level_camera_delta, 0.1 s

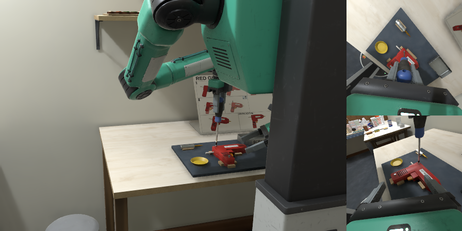R 289 477 1217, -88 47 6, 7 0 100, 110. L 185 357 1290, -2 100 2, 63 0 78, 32. Base. Camera 562, 0 29 96, 100 -1 0

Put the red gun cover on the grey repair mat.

R500500500 L500498500501483498468 B500500500
